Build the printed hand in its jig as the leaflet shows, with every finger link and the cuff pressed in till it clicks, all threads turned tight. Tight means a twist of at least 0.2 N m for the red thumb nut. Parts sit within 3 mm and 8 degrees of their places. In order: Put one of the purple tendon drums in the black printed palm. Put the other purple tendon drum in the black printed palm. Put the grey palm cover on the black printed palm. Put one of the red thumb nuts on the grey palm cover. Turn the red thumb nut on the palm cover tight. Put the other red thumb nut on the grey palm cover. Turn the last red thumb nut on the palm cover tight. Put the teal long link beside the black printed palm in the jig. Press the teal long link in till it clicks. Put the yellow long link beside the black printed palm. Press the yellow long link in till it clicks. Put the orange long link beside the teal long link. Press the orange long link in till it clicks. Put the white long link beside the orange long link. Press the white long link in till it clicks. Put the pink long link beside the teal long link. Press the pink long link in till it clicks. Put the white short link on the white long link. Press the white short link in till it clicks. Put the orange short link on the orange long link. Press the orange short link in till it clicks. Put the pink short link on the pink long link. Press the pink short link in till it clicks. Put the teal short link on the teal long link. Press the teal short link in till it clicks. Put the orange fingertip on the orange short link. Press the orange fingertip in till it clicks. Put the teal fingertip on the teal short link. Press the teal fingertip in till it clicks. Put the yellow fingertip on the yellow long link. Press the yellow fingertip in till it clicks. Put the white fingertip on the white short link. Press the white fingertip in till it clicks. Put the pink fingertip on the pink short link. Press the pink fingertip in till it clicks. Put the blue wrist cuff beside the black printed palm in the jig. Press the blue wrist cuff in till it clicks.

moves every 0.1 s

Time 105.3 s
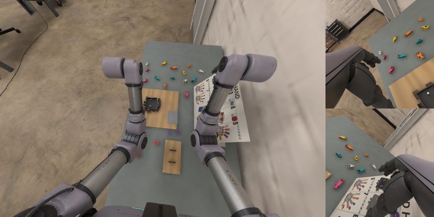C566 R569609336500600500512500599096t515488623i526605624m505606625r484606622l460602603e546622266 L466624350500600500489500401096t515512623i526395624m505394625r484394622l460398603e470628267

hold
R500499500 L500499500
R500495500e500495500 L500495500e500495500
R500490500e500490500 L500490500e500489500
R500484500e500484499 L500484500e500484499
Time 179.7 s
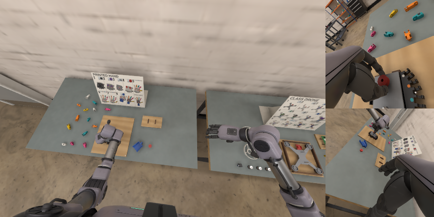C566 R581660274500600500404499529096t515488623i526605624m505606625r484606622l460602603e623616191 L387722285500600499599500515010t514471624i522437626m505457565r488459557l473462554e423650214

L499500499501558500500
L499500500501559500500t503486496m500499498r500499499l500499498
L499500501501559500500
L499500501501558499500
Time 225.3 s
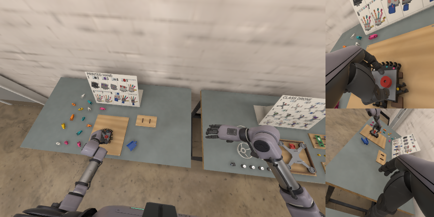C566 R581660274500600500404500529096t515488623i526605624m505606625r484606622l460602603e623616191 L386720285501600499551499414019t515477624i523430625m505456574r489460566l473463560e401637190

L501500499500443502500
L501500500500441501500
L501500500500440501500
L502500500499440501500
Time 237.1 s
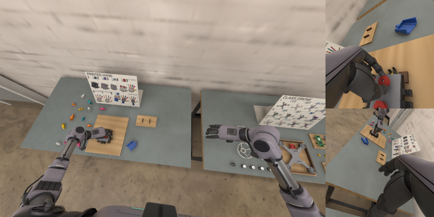C566 R581660274500600500404500529096t515488623i526605624m505606625r484606622l460602603e623616191 L387722287500600501408501462009t516471624i522439625m505455562r488457556l472460551e385630217

L501500499
hold
hold
L501500499499507500500
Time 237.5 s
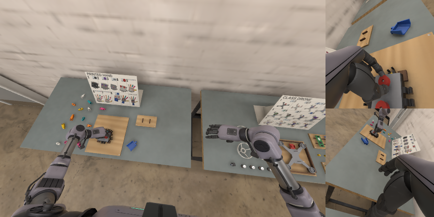C566 R581660274500600500404499529096t515488623i526605624m505606625r484606622l460602603e623616191 L387722287500600500406500467009t516471624i522439625m505455562r488457556l472460551e386630218

L501500499500514500500
L501500499500520500500
L501500498499523500500
L501500498499521500500
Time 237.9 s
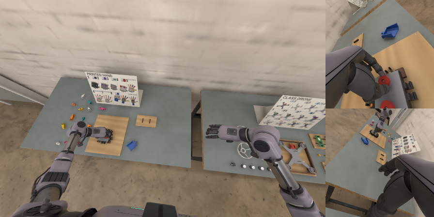C566 R581660274500600500404500529096t515488623i526605624m505606625r484606622l460602603e623616190 L388722287500600500400500491009t517471624i522439625m505455562r488457556l472460551e389632225

L500500498499518500500
L500500498499511500500
hold
hold
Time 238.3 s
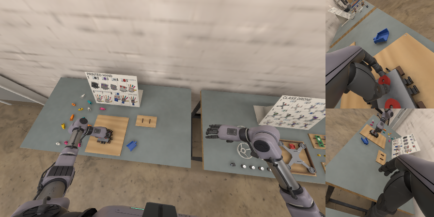C566 R581660274500600500404500529096t515488623i526605624m505606625r484606622l460602603e623616190 L388722287500600500400500508009t519471624i522439625m505455562r488457556l472460551e392633230

L500500498500500500500t500470488i498528486
L500500498500497500500t500489497i499510497
L500500499500494500500t500501500i500499500
L500500499500495500500
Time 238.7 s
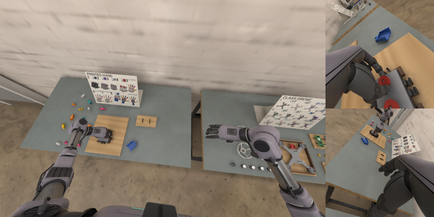C566 R581660274500600500404499529096t515488623i526605624m505606625r484606622l460602603e623616190 L388722287500600500400500502012t519473624i522437625m505455562r488457556l472460551e391633228

Li500499500
Lt500500499
Lt501502500i500498500
Lt500506500i501493500m500501503r500501503l500501502
Lt498505500i501492500m500502507r500502506l500501504
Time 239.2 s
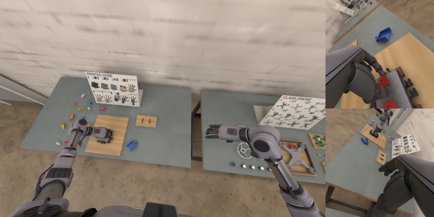C566 R581660274500600500404500529096t515488623i526605624m505606625r484606622l460602603e623616191 L388722287501600500400501502016t519476624i522435625m505455563r488458556l472460552e391633228

Lt497503500i500495500m500502508r500502508l500501504
L499496500t497500500i500499500m500501507l500501505
L499488500t498499500m500500505r500501504
L501481500l500501503
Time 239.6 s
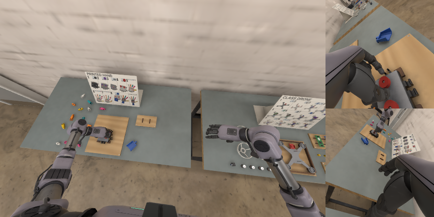C566 R581660274500600500404499529096t515488623i526605624m505606625r484606622l460602603e623616191 L388720287500600500400500502020t515478624i523430625m505457572r489460564l473461557e389632226

L506478501t500499500m500500502r500500502l500501502
L512474502t500499500
L519464504
L522456504
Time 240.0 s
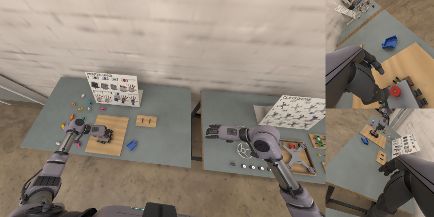C566 R581660274500600500404499529096t515488623i526605624m505606625r484606622l460602603e623616191 L392708287500600500400500502019t515477624i523430625m505457574r489460566l473462559e382627220

L524453505
L524454504
L524454504
L523454504
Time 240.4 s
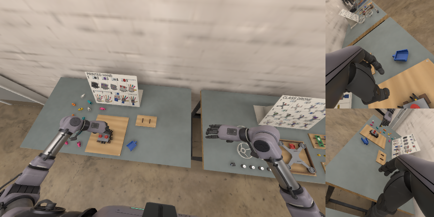C566 R581660274499600500404499529096t515488623i526605624m505606625r484606622l460602603e623616191 L402689289500600500400500502019t515477624i523430625m505457574r489460566l473462559e373616216

L524452505
L524452505499501499500
L524453504
L524454504
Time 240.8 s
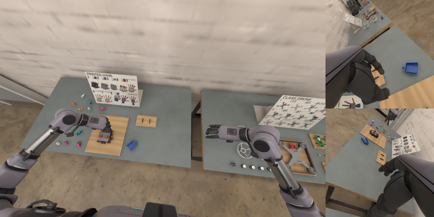C566 R581660274500600500404499529096t515488623i526605624m505606625r484606622l460602603e623616191 L413668291500600500400500502019t515477624i523430625m505457574r489460566l473462559e364601220

L524454504
L524453505
L523454505
L522457505
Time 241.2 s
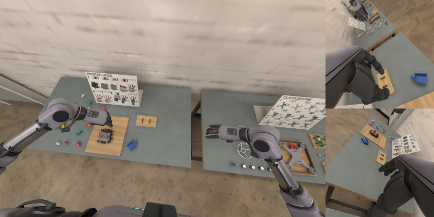C566 R581660274500600500404499529096t515488623i526605624m505606625r484606622l460602603e623616191 L423649293500600500400500502019t515477624i523430625m505457574r489460566l473462559e360586227

L520462504
L515471503
L510481502500501500500
L506489501
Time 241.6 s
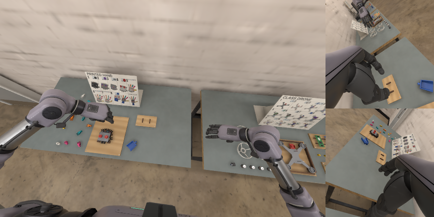C566 R581660274500600500404499529096t515488623i526605624m505606625r484606622l460602603e623616191 L429636294500600500400500503019t515477624i523430625m505457574r489460566l473462559e361588230

hold
hold
hold
hold
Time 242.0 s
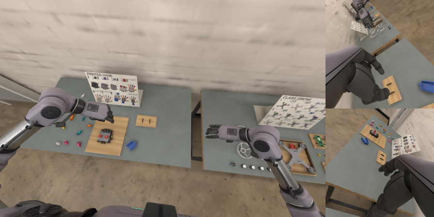C566 R581660274500600500404500529096t515488623i526605624m505606625r484606622l460602603e623616191 L430635294500600500400500503019t515477624i523430625m505457574r489460566l473462559e361589230

R500502500 L500501500
R500507500e500507500 L500506500e499503500
R500514500e501514500 L500515500e499511500
R500522500e500522500 L500522500e500521500
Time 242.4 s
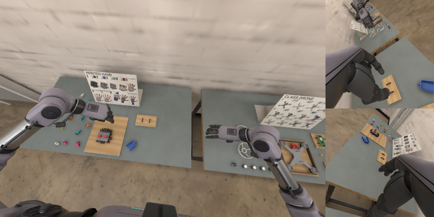C566 R581660274500600500404500529096t515488623i526605624m505606625r484606622l460602603e623615190 L430635294500600500400500503019t515477624i523430625m505457574r489460566l473462559e361587230

R500526500e496527499 L500527501e501528499
R500527500e495528499 L500527501e502529499
R500524500e498524500 L500524500e501525499
R500521500e500521500 L500521500e500520500
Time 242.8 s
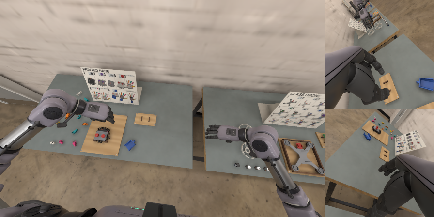C566 R581662274500600500404499529096t515488623i526605624m505606625r484606622l460602603e621617190 L430636294500600500400500503019t515477624i523430625m505457574r489460566l473462559e362590230

R500520500e501520500 L500520500e499519500
R500522500e500522500 L500522500e500521500
R500520500e501521500 L500520500e499520500
R500516500e504516501 L500517500e498514501
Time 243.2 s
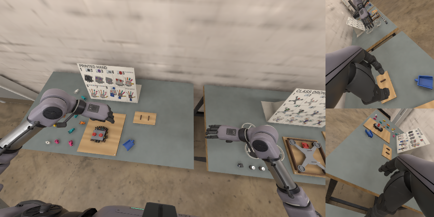C566 R581661274500600500404500529096t515488623i526605624m505606625r484606622l460602603e621617190 L430636294500600500400500503019t515477624i523430625m505457574r489460566l473462559e362589230

R500508500e506507501 L500508500e498505501
hold
hold
hold
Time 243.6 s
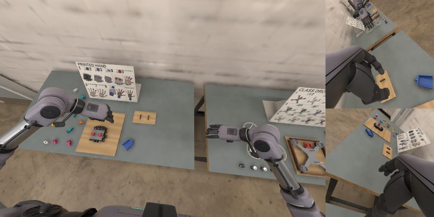C566 R581660274500600500404500529096t515488623i526605624m505606625r484606622l460602603e623615191 L430634294500600500400500503019t515477624i523430625m505457574r489460566l473462559e361588230

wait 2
Rm500497500
Rm500480498r501487501l501497502
Rm500452483r503461494l505476506
Ri500499500m500443459r505439468l512445493
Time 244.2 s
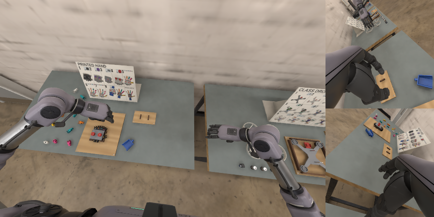C566 R581660274500600500404500529092t515488623i526605624m505584622r485591622l462596606e623616191 L430635294500600500400500503019t515477624i523430625m505457574r489460566l473462559e361588230

Rm500459454r504448450l512439465
Rm500483466r501473452l507461452
Rl502488465
Rm500500495r500500491l500500486
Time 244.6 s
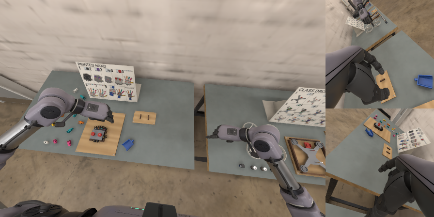C566 R581660274500600500404499529071t515488623i526604624m505543576r489540569l473536565e623616191 L430635294500600500400500503019t515477624i523430625m505457574r489460566l473462559e361588230

Rt500501500i500498501r500500497l500501495
Rt500504501i499492501
Rt500507501i499488501
Rt500509501i499487500
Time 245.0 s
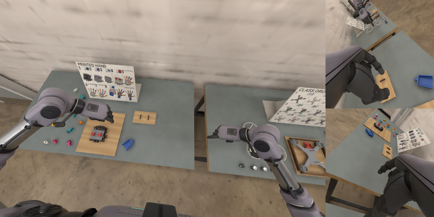C566 R581660274500600500404500529064t515491624i525596626m505544574r489540566l473537560e623616191 L430635294500600500400500503019t515477624i523430625m505457574r489460566l473462559e361588230

Rt500511501i499489500
Rt500511500i499490500
Rt500511500i499490500
Rt500511500i499489500
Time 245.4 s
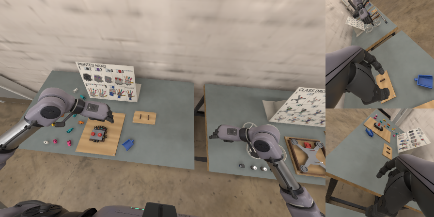C566 R581660274500600500404500529044t515505624i524583626m505544574r489540566l473537560e623616191 L430635294500600500400500503019t515477624i523430625m505457574r489460566l473462559e361588230

Rt500511500i499489500
Rt500511500i499489500
Rt500509500i500495500
Rt500508500i500496500
